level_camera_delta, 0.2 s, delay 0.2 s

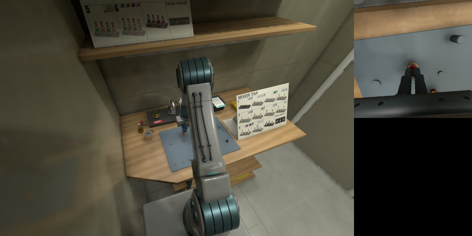R 51 715 585, 0 100 0, 96 0 29, 7. Base. Head -17 46. Camera 773, 0 72 70, 100 0 0

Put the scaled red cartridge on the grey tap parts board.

R500502500500500500527
